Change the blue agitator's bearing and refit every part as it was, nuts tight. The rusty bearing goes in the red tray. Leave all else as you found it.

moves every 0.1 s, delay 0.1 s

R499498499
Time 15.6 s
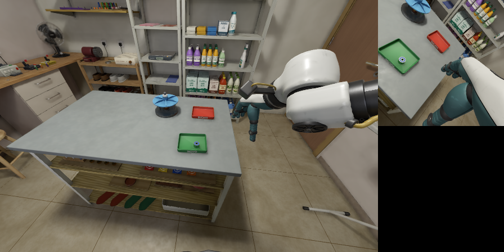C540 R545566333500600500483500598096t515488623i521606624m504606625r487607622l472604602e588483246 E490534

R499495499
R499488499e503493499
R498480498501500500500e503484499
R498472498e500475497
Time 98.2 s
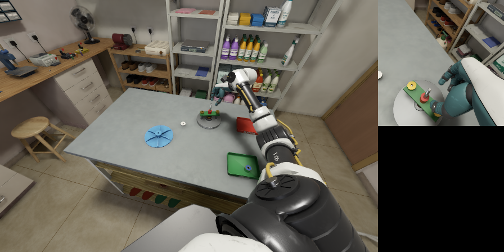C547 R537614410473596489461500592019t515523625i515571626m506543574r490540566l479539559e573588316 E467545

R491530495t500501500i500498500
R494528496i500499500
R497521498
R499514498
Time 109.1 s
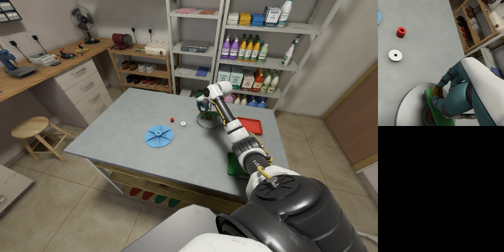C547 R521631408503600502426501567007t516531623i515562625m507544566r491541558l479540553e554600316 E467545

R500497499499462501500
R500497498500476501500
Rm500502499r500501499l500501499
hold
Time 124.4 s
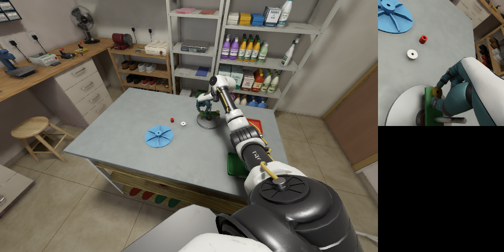C547 R521630407500600500412500547012t516527625i516564626m506545563r490542556l478541551e553595320 E467545

R498499497505545494500t500499500i499503500m500498507r500499506l500499503
R497499498506542491500t499500500m500499507l501499506
R496499499506539488500m500500502
R496500499504539486500m500500502r500500502l501499504
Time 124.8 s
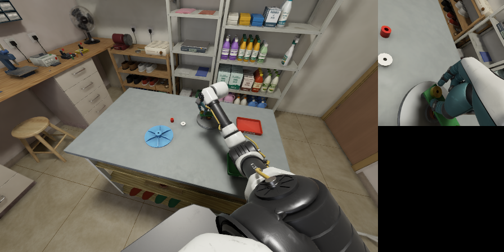C547 R521630408509599504454500589016t516524624i516569626m506543570r490541561l478540555e550606312 E467545

R497500500502540485500m500500502r500500502l500500502
R497500500500543487500l500500501
R498499500499546492500m500500502r500500502
R499499500499550497500m500500502
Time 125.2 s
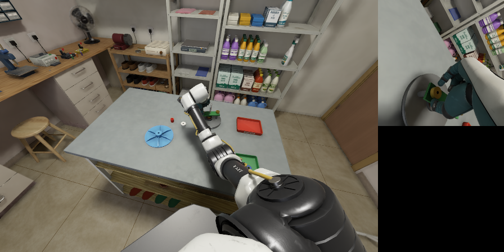C547 R521630408527596498508500600016t515525624i516569626m506543572r490541564l479539559e528608312 E467545

R501499499502552502500
R502499498506553506500r500500501
R503499496512553510500
R503498496516547510500
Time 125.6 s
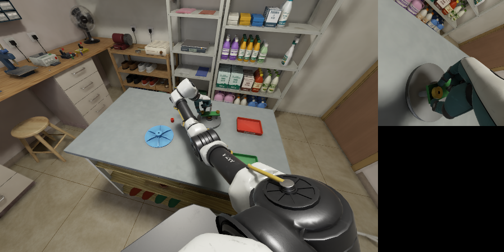C547 R521631407518597483571499570016t515525624i516569626m507543574r490541565l479539559e514594320 E467545

R502498496512530507500
hold
hold
hold
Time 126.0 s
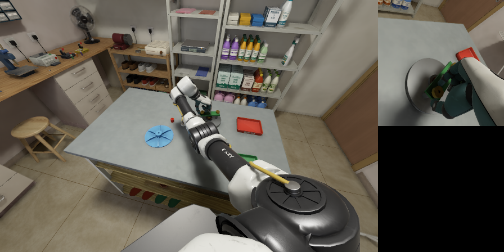C547 R521631407502600494595500532016t515525624i516569626m507543574r490541566l479539559e513590323 E467545

R500498499499496499500t500504500i499495500
R500498499496490498500
R499498500491479495500t500504500i500494500
R498498500488469492500t500504500i501494500
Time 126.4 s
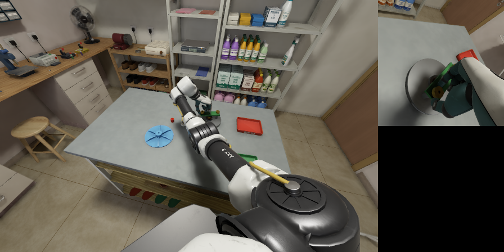C547 R521631407504600491593500538012t515527624i515565626m507543574r490541566l479539559e513590323 E467545

R497498500488458491500t500499500i501494500
R497498498491451491500t500503499i501496498
R498498497495450494500t501509497i502490496m500500498r500500498l500500499
R498498496498451497500t501517495i502485494m500500497r500500497l500500497
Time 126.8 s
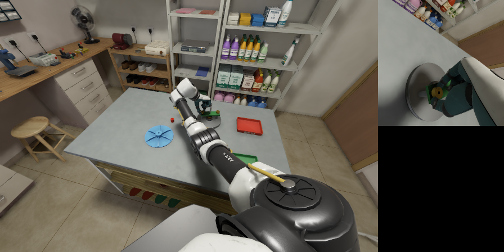C547 R521630408523596483560500580010t515528624i515562626m507543574r490541566l479539559e516597319 E467545

R500497496500452503500t501517495i503483494m500500497l501500497
R501497496501454509500m500500497r500500497
R502496497500457513500t500515496m500500497r499500497l501501498
R502496497497459514500m500500497l500500498
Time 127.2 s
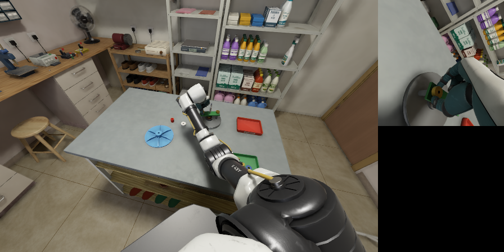C547 R521631407526596500498501600007t516530624i517562625m507543571r491541563l479539556e532609311 E467545

R502497498495461514500i501483494m500500497r500500497l500500498
R502496499493459513500m500500497l500500498
R502496499493457510500
R502496499494455507500t502515495m500500497r500501497l500501498
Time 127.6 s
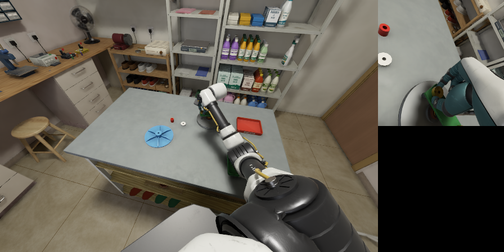C547 R521631407507600504444501583007t515530624i515562625m507543567r490540559l479540554e552605312 E467545

R501496499496456504500
R501496499498458501500
R500496498500469501500m500501498r499501499l500501499
R500496498500484501500
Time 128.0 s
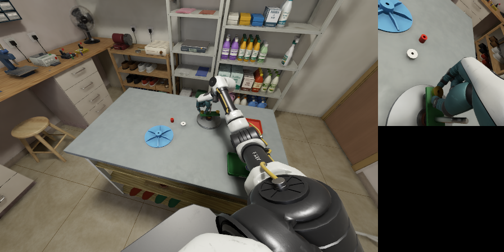C547 R521630407501600500407501536007t516530624i515562625m507543564r490541557l479541552e550593322 E467545

R500496497
hold
hold
R500496498500504499500t500510497i502488496r500501499
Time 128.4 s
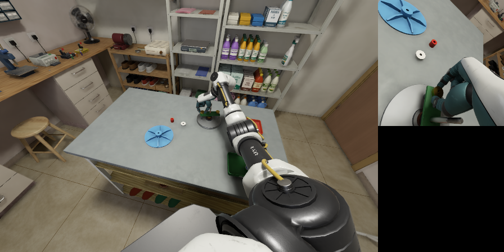C547 R521630407500600500403500523008t516530624i515562625m507544563r490542556l478541551e548589325 E467545

R501496499500509499500t500503499i500496499r500501500
R501496499500520500500t500499500i500501500r500499500
R501496499501531500500t501497500i500503500r500499500
R500497498502540499500t500496500i500504500
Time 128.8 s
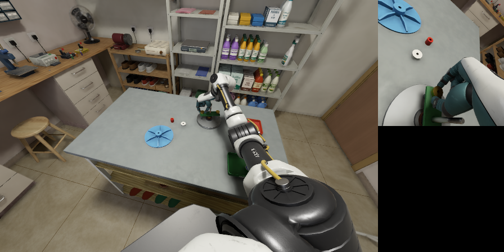C547 R521630407500600500407501536010t516529624i515563626m507544563r490542556l478542551e551592323 E467545

R499498497504545497500
R497499497505545494500t500499500
R496499498506542491500i500501500m500500501r500500501
R496499499506539488500m500499505r500499504l500499501
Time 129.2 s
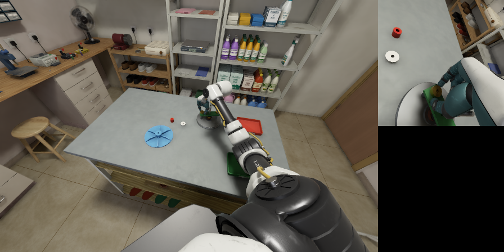C547 R521630407505600503442501581015t516526624i515567626m507544563r490541556l478541551e553604313 E467545

R497500499504539486500t499499501m500499506l501498505
R496500500502540485500m500500506r500499507l500499504
R496500500500542486500m499501504l500499503
R497499500499546491500m499501504r500500504l500500502
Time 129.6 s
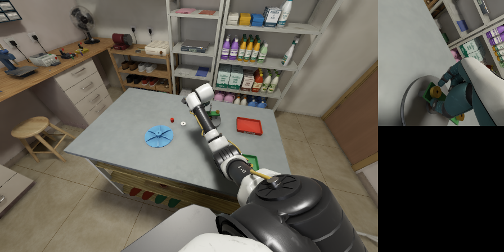C547 R521630408524597501493500600016t515525625i515568626m507543568r490540561l478540555e534609311 E467545

R499499500500550497500m500500502r500500502
R501499499502553503500m500500502r500500502l501500502
R503499498506553507500m500500502
R503498497513552510500l500500502
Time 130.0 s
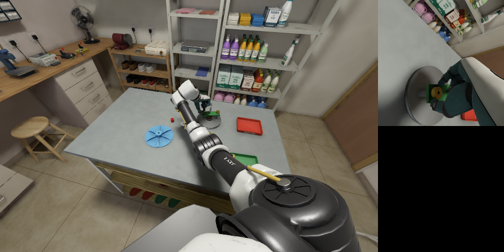C547 R521630408523596484557500582016t515525625i515568626m506544572r490540565l478540557e517598318 E467545

R503498496516547510500m500500502l500500502
R501498496512530507500
hold
R500498498501502500500
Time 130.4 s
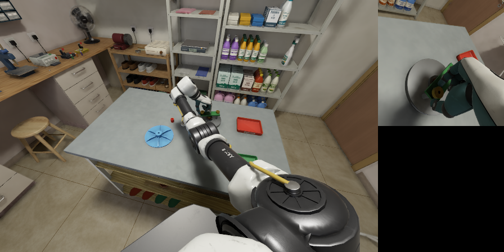C547 R521631407503600493594500534016t515525625i515568626m506544574r490540566l478539559e513590323 E467545

hold
hold
R500498498500499500500t500503500i500498500
R500498499498496499500t500507500i500494500
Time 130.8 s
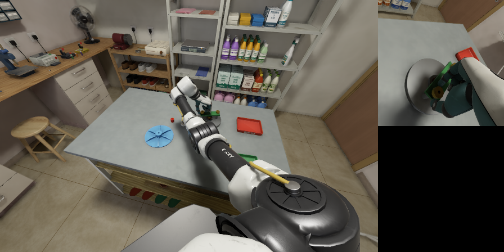C547 R521631407502600494595500532016t515525625i515568626m506544574r490540566l478539560e513590323 E467545

R499498499496490498500
R498497500491479496500t500506500i500494500
R498498500488469493500t500500499i500496500
R497498500488458491500t500508498i501492498m500500499r500500499
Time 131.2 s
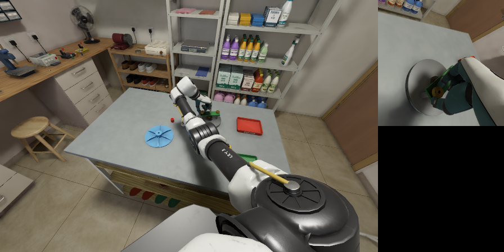C547 R521630407508599486586500550009t515529625i515564626m506544574r490540566l478539560e513590323 E467545

R497498499491451491500t500515495i502487495m500500497r500500497l500500497
R497498497495449493500t501520493i503482493l501500497
R499497496499450497500t501520494i503483494m500500497r500500497
R500497496500453503500t501519494m500500497r500500497l501501498
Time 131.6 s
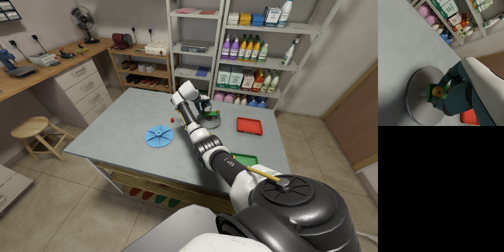C547 R521631407529595488537500593007t515530624i515562625m506544572r490540563l479539557e518601316 E467545

R502496497500455509500m500500497l501500498
R503496497499457513500m500500497r500500497l500500498
R503496498497459515500m500500497r500500497l500500498
R503496499495461514500
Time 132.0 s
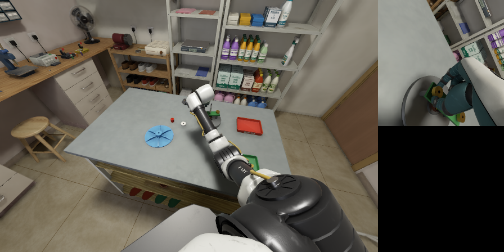C547 R521631407519598504476501597007t516531624i516562626m507544568r490540560l479540555e538610310 E467545

R502496499494459512500m500500497r500501497l500501498
R502496499494456510500
R501496499494455507500m500500497l500501498
R501496499496456504500
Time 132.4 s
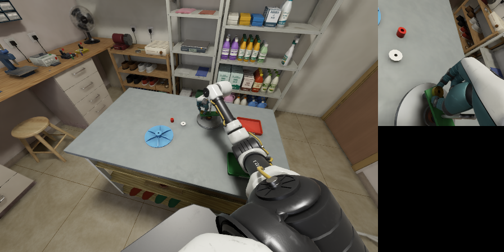C547 R521631407503600502426501567007t515531624i516562626m507544565r490541557l478541552e554602314 E467545

R500496499498459502500m500501498r500501499l500501499
R500496499499469501500
R499496498500484500500
R500496498500495500500r499502499
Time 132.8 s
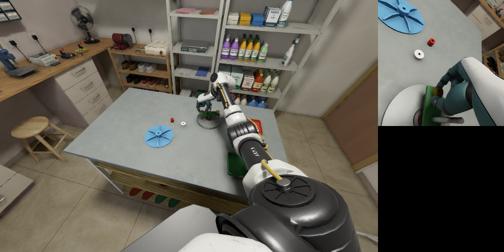C547 R521630407500600500403500524008t516531624i516562626m507545563r490541556l478542551e548590325 E467545

R500496498
hold
R500496498500501500500t500513496i502488496
R500496498500505500500t500504499i500496499r500499500
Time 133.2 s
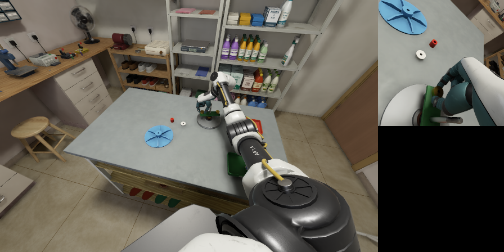C547 R521630407500600500402500522008t516531624i516562626m507545563r490543556l478542551e547589325 E467545

R501496499500511500500t500499500i500501500
R501496499500522499500t500497500i500503500
R500497498501532499500t500495500i500505500m500500501
R499499497502540498500t500495500i500505500m500501504r500500503l500500503
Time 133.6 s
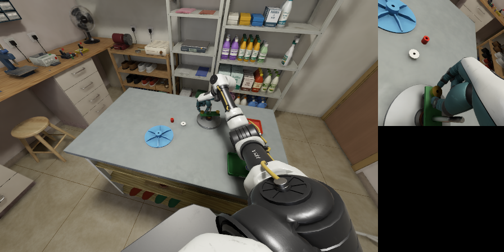C547 R521630407501600500410501543012t515528625i516565626m507545563r490542556l478542551e551592322 E467545

R499499497504545497500t500497500m500498507r500499504l501498505
R497499498505544494500i500501500m500498507r500498508l501497504
R496499498506541491500m500498507l501498504
R496499499506539488500m500500502l500500503
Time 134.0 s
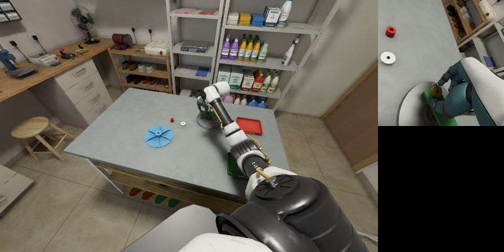C547 R521630408507600504448501586017t515525625i515570626m507543570r490540562l479540556e553604313 E467545

R497499499504540486500m500500502r500500502l500500503
R497500499502540485500m499500502r500500502
R497500500500542487500
R498499500499546492500
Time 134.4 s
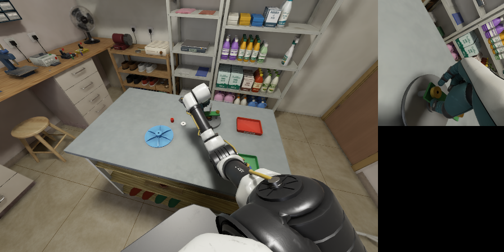C547 R521630408526596499502500600017t515524625i515569626m506543573r490540566l478539559e533609311 E467545

R500498500500550498500
R501499499502552503500
R502499499506554507500
R503498497513553510500
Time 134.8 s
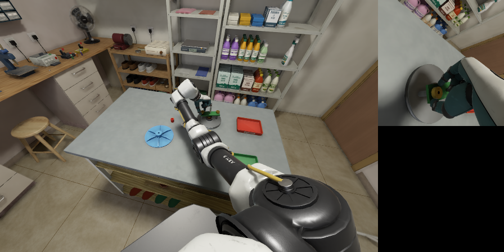C547 R521630408520596483565500576017t515524625i516569626m506543574r490540566l478539559e517598318 E467545

R503498495516546510500
R502499495511527506500
hold
hold
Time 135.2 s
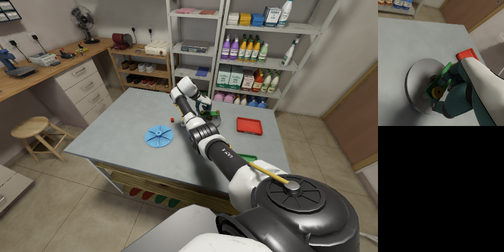C547 R521631407502600494594500533017t515524625i516569626m506543574r490540566l478539559e513590323 E467545

hold
R499498499498496499500t500506500i500493500
R499497500496490498500
R499497500492479495500i500493500
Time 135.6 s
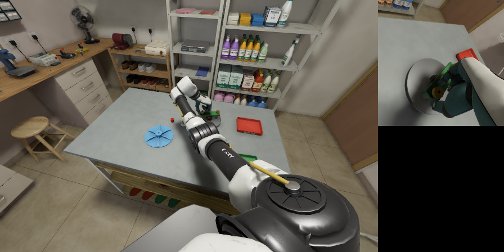C547 R521631407503600492593500536012t515527625i516566626m506543574r490540566l478539559e513590323 E467545

R498498500488469492500t499500500i500493500
R497499499488458491500t499503499i500495499
R497498498490452491500t500510497i502490496m500500498r500501498l501500499
R498498497495449494500t501517495i503484494m501500497r500500497l501500497
